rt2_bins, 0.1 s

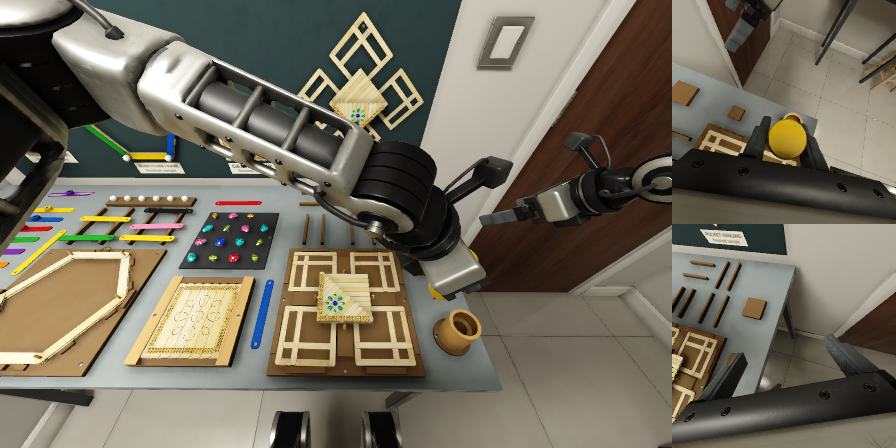R 467 -357 153, 55 28 -79, 45 -89 0, 108. L 295 -177 195, 10 -63 -77, -99 -16 0, 36. Base. Head 0 46. Camera 121 0 470, 70 0 -72, 0 -100 0

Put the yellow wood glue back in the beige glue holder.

0 130 123 129 128 128 127 5 122 114 125 128 128 127 182 128 128 128 128 128
